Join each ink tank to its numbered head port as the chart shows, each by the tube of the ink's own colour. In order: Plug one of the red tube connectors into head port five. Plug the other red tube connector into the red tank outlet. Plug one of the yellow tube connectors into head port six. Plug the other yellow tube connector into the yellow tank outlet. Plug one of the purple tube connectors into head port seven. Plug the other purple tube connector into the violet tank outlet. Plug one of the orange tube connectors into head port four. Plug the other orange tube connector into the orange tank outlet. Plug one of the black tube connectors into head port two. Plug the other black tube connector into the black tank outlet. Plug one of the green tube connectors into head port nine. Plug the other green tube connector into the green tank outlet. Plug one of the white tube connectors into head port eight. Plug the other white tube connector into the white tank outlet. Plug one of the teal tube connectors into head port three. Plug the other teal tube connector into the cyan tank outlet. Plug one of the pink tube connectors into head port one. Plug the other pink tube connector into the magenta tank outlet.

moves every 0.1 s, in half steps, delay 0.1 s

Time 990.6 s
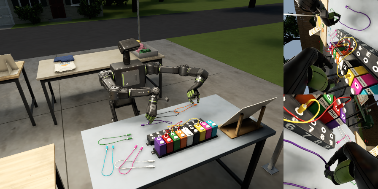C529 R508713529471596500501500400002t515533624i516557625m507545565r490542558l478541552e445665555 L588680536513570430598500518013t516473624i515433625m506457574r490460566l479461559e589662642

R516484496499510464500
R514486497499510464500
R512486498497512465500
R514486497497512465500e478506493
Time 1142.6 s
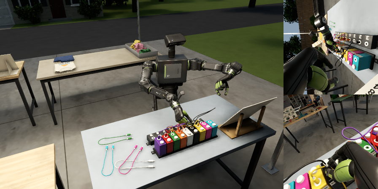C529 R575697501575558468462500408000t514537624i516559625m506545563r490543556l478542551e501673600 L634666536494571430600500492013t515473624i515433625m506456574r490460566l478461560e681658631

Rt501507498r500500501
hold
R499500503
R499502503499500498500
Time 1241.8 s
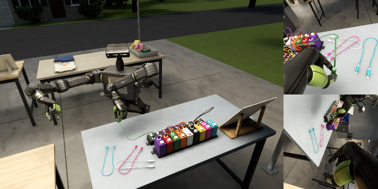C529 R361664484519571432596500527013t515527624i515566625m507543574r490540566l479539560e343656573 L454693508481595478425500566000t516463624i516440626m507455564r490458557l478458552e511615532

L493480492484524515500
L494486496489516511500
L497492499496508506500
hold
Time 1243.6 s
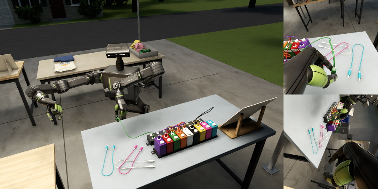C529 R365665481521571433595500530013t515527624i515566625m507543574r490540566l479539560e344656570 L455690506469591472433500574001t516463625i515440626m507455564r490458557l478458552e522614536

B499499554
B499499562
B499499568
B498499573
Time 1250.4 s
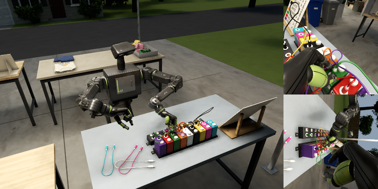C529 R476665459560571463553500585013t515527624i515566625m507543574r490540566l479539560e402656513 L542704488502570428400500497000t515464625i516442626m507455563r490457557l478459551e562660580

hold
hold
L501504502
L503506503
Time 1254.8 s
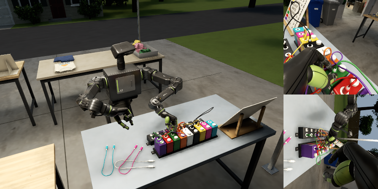C529 R476665460560571463553500585013t515527624i515566625m507543574r490540566l479539560e403656513 L542704488503570428400500497000t518463623i516442625m507455563r490457556l478458551e563664581

L498496501
hold
hold
Lt504461479i509539476
Lt502471486i506530484m500500502r500501502l501501502
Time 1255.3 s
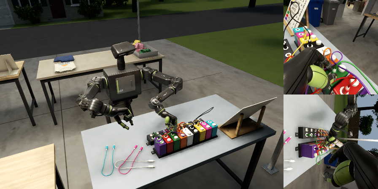C529 R476664459560571463553500585013t515527624i515566625m507543574r490540566l479539560e402656513 L542704488502570429400500497000t517463623i516442625m507455563r490457556l478458551e563663581

Lt500492497i502509496m500502507r500502506
L498498501t498508501i499493500m500501507r500501506l501503507
Lt498510501i499491500m499501508r500502507l500502504
Lt498511501i499491501r500501505
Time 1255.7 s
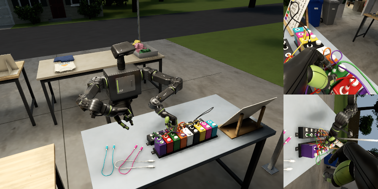C529 R476664459560571463553500585013t515527624i515566625m507543574r490540566l479539560e402656513 L542704488502570429400500497003t516466624i516439625m507456569r490458561l479460556e563663580

Lt499506500i499495500m500501503r500501503l500500502
Lt500502500i500499500m500500502r500500502
Li500501500m500500501
Lt500499500l500500502
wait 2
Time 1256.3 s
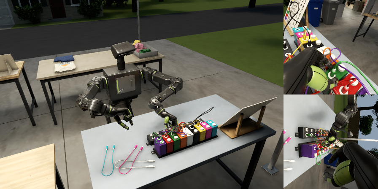C529 R476664459560571463553500585013t515527624i515566625m507543574r490540566l479539560e402656513 L542704488502570429400500497013t515473624i515433625m506457574r490460566l478461559e562663580

L500496504l501500500
L500486517500506500500
L501474530500514500500
L500466539502520499500
L497464542508524499500e533474541
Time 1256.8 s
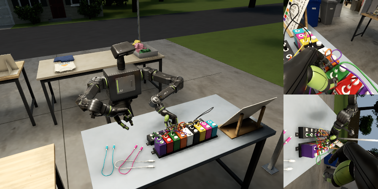C529 R476665459560571463553500585013t515527624i515566625m507543574r490540566l479539560e402656513 L542701491499570429400500502013t515473624i515433625m506457574r490460566l479461560e566662584

L493466539516526498500e527464539
L490468536520528497500
L490472531524528495500
L496470529525528493500
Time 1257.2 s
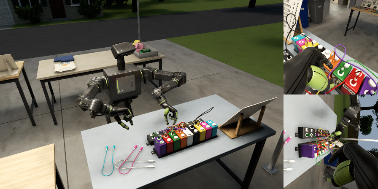C529 R476665459560571463553500585013t515527624i515566625m507543574r490540566l479539560e402657513 L540695499487577438402500521013t515473624i515433625m506457574r490460566l479461559e572656592

L507474523525526493500
L521478516526522490500
L533482507529520487500
L541486502531518486500
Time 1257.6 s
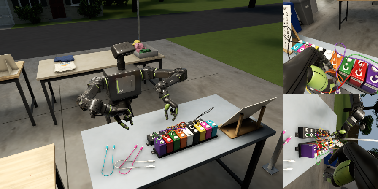C529 R476664459560571463553500585013t515527624i515566625m507543574r490540566l479539560e402656513 L541690505482588457408500539013t515473624i515433625m506457574r490460566l479461559e574650597

L546488498529516485500
L550490496529516485500
L550490496530516482500
L550490496529516481500e482478481
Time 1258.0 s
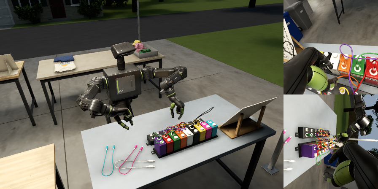C529 R476665459560571463553500585013t515527624i515566625m507543574r490540566l479539560e402656513 L552688505488597480414500551013t515473624i515433625m506457574r490460566l479461559e572646596

L550490496526514479500
L547490495526514479500
L548492497526516479500
L548490497526516477500
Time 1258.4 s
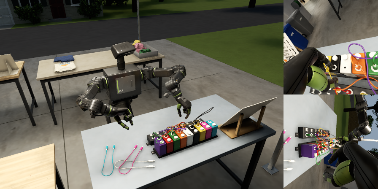C529 R476664459560571463553500585013t515527624i515566625m507543574r490540566l479539560e402656513 L563687504501600502420500560013t515473624i515433625m506457574r490460566l479461559e569643592

L548492497525516476500
L546492498523514476500
L549492499523514476500
L546494498523516476500
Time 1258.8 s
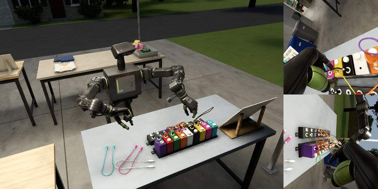C529 R476665459560571463553500585013t515527624i515566625m507543574r490540566l479539560e402656513 L575685504519596520428500569013t515473624i515433625m506457574r490460566l479461559e565641587

L549494499522516474500
L547494499520516473500
L547494499520514473500
L546494498520514473500e484500485
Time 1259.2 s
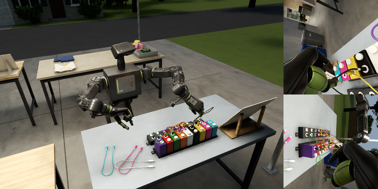C529 R476664459560571463553500585013t515527624i515566625m507543574r490540566l479539560e402656513 L586684503540586533437500577013t515473624i515433625m506457574r490460566l479461559e561641584

L542494499516514475500
L534494500513512478500
L520498503508508488500
hold
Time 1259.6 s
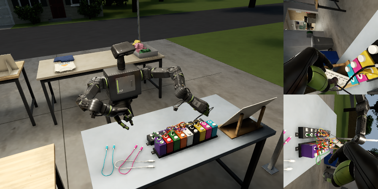C529 R476664459560571463553500585013t515527624i515566625m507543574r490540566l479539560e402656513 L597682502559571539445500584013t515473624i515433625m506457574r490460566l479461559e559641582

L500496504499500498500
L499496503
hold
hold
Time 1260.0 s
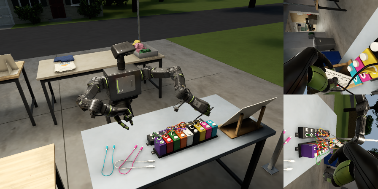C529 R476664459560571463553500585013t515527624i515566625m507543574r490540566l479539560e402656513 L597682503560570539446500584013t515473624i515433625m506457574r490460566l479461559e560641582

B500500493
B500500480
B500500466
B499499455
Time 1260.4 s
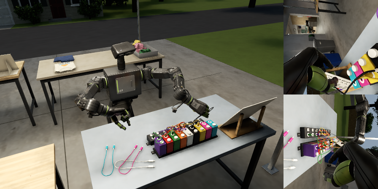C529 R470664459558571460556500583013t515527624i515566625m507543574r490540566l479539560e399656514 L593682497561571536449500586013t515473624i515433625m506457574r490460566l479461559e558641579

B499499444
B499499435
B499499429
B499499427
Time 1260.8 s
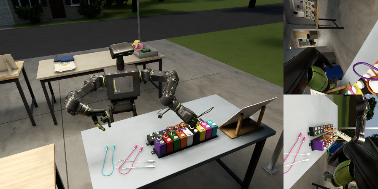C529 R440664458551571450570500572013t515527624i515566625m507543574r490540566l479539560e382656525 L567682474567570525465500594013t515473624i515433625m506457574r490460566l479461559e549641562

B499499427
B499499428
B499499434
B499499443
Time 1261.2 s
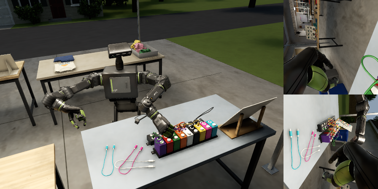C529 R403664465539571441584500555013t515527624i515566625m507543574r490540566l479539560e361656543 L531682453570570509487500599013t515473624i515433625m506457574r490460566l479461559e533641542

B500500452
B500500464
B500500477
B500500491
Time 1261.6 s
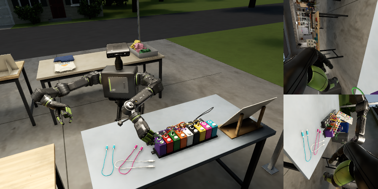C529 R382665473530571436590500543013t515527624i515566625m507543574r490540566l479539560e349656558 L507682444571570500500500600013t515473624i515433625m506457574r490460566l479461559e519641531

hold
hold
hold
hold
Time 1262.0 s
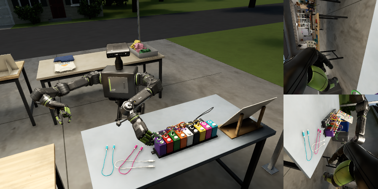C529 R381664474530571436591500542013t515527624i515566625m507543574r490540566l479539560e348656559 L506682443571570499501500600013t515473624i515433625m506457574r490460566l479461559e518641530

hold
L499520503
L496544501
L494566500500502500500
L491580499
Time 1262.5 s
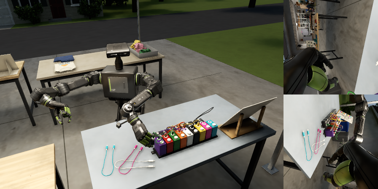C529 R381664474530571436591500542013t515527624i515566625m507543574r490540566l479539560e349656559 L505687443571570499501500600013t515473624i515433625m506457574r490460566l479461559e518644530

L492588501
L490584502
L494576502
L499568503
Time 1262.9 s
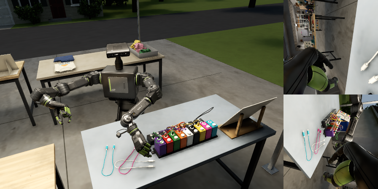C529 R381664474530571436591500542013t515527624i515566625m507543574r490540566l479539560e349656559 L503708443571570499502500600013t515473624i515433625m506457574r490460566l479461559e516655527

L499556503498502501500
L499544503
L501524502
hold
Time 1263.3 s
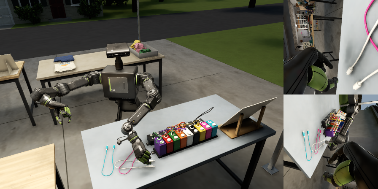C529 R381664474530571436591500542013t515527624i515566625m507543574r490540566l479539560e348656559 L503719443571571498503500600013t515473624i515433625m506457574r490460566l479461559e515660527

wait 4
L501496502
hold
hold
hold
L502516506500500496500
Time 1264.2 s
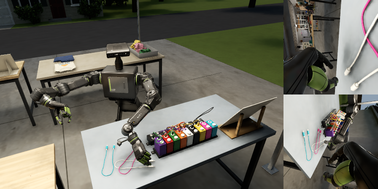C529 R381664474530571436591500542013t515527624i515566625m507543574r490540566l479539560e348656559 L503720443571571498503500600013t515473624i515433625m506457574r490460566l479461559e515661527

L502536506500500489500
L502544506500500489500
L501538504499500492500
L501530504
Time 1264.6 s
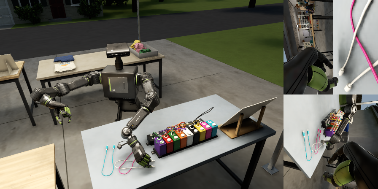C529 R381665474530571436591500542013t515527624i515566625m507543574r490540566l479539560e349656559 L503726443574567498503500600013t515473624i515433625m506457574r490460566l479461559e512665526

L501522504
L501510504
hold
L501498502
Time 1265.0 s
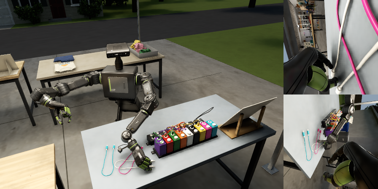C529 R381664474530571436591500542013t515527624i515566625m507543574r490540566l479539560e348656559 L503731444576565498503500600013t515473624i515433625m506457574r490460566l479461559e511669526

hold
Lt500495500i500505500
hold
Li500506500
Lt501496500i501506500
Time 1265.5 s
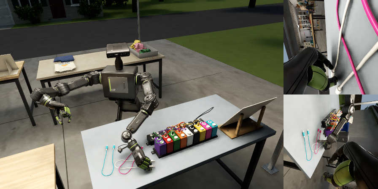C529 R381664474530571436591500542013t515527624i515566625m507543574r490540566l479539560e348656559 L503731443576565498503500600008t514469624i515436626m506457574r490460566l479461559e511669526

Lt501496500i501506500
Lt500496500i501506500
Lt500500499i500503499
Lt500494498i501508497m500500499r500500499l500500499
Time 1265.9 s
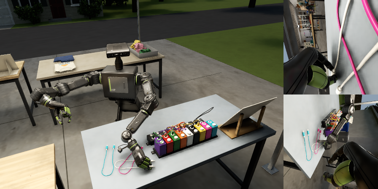C529 R381664474530571436591500542013t515527624i515566625m507543574r490540566l479539560e349656559 L503731443576565498503500600002t515466625i516441626m506457574r490460566l479461559e511669526

Lt501488496i502513495m500500497r500500497l500500497
Lt501491498i501509497
Lt501493498i501507498m500500497r500500497l501500497
Lm500500497r500500497
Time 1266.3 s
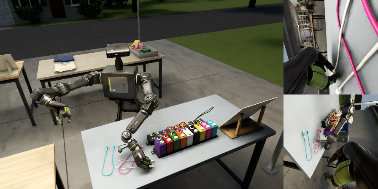C529 R381664474530571436591500542013t515527624i515566625m507543574r490540566l479539560e349656559 L503731443576565498503500600001t515465624i516443626m506456572r490460564l479461557e511669526

Lm500500497r500500497l500500498
Lm500500497r500500497l500500498
hold
Lm500500497r500499498l500499498
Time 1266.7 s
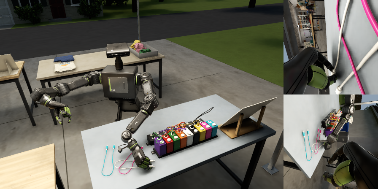C529 R381664474530571436591500542013t515527624i515566625m507543574r490540566l479539560e349656559 L503731444576565498503500600001t515466624i516442626m506456568r490460560l479461554e511669526

hold
hold
R482500526500512500500 L501478504m500499498r499499499l500499499
R462504551500526500500 L501456504
R445504570499534498500 L496434506500500504500
